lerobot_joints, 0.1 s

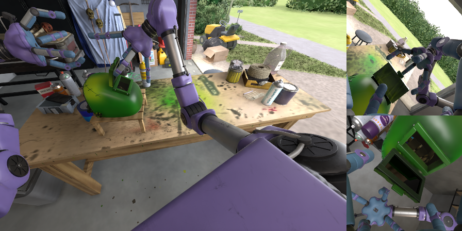R joints 56 9 90 111 -144 -65, 707 -148 370, 35 66 -67, -88 47 0, 156, tips 0 -88 179, 145 0 158, 0 88 179, -140 0 163. L joints 69 1 49 123 -109 154, 775 0 465, 4 -100 -4, 0 -4 100, 131, tips 0 80 179, 146 0 158, 0 -70 179, -146 0 158. Camera 88 -42 630, 59 -37 -72, -53 -85 0
{"right_j1.pos": 55.9, "right_j2.pos": 9.3, "right_j3.pos": 89.9, "right_j4.pos": 111.0, "right_j5.pos": -144.1, "right_j6.pos": -64.9, "right_grip.pos": 80, "right_thumb_x.pos": 0.0, "right_thumb_y.pos": -87.6, "right_thumb_z.pos": 179.2, "right_index_x.pos": 145.2, "right_index_y.pos": 0.0, "right_index_z.pos": 158.2, "right_middle_x.pos": 0.4, "right_middle_y.pos": 87.7, "right_middle_z.pos": 179.1, "right_ring_x.pos": -139.8, "right_ring_y.pos": 0.0, "right_ring_z.pos": 162.9, "left_j1.pos": 69.1, "left_j2.pos": 0.8, "left_j3.pos": 49.3, "left_j4.pos": 122.8, "left_j5.pos": -109.0, "left_j6.pos": 153.5, "left_grip.pos": 67, "left_thumb_x.pos": 0.0, "left_thumb_y.pos": 80.4, "left_thumb_z.pos": 178.9, "left_index_x.pos": 146.0, "left_index_y.pos": 0.0, "left_index_z.pos": 157.6, "left_middle_x.pos": 0.2, "left_middle_y.pos": -69.8, "left_middle_z.pos": 178.6, "left_ring_x.pos": -145.8, "left_ring_y.pos": 0.0, "left_ring_z.pos": 157.8}

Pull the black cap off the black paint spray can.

{"right_j1.pos": 56.1, "right_j2.pos": 10.8, "right_j3.pos": 90.0, "right_j4.pos": 113.4, "right_j5.pos": -144.9, "right_j6.pos": -64.0, "right_grip.pos": 80, "right_thumb_x.pos": 0.0, "right_thumb_y.pos": -88.0, "right_thumb_z.pos": 179.2, "right_index_x.pos": 146.0, "right_index_y.pos": 0.0, "right_index_z.pos": 158.0, "right_middle_x.pos": 0.3, "right_middle_y.pos": 87.9, "right_middle_z.pos": 179.1, "right_ring_x.pos": -145.7, "right_ring_y.pos": 0.0, "right_ring_z.pos": 158.3, "left_j1.pos": 69.6, "left_j2.pos": 1.1, "left_j3.pos": 48.9, "left_j4.pos": 123.4, "left_j5.pos": -109.4, "left_j6.pos": 153.8, "left_grip.pos": 58, "left_thumb_x.pos": 0.0, "left_thumb_y.pos": 72.0, "left_thumb_z.pos": 178.9, "left_index_x.pos": 145.4, "left_index_y.pos": 0.0, "left_index_z.pos": 158.0, "left_middle_x.pos": 0.2, "left_middle_y.pos": -57.8, "left_middle_z.pos": 178.6, "left_ring_x.pos": -146.0, "left_ring_y.pos": 0.0, "left_ring_z.pos": 157.2}
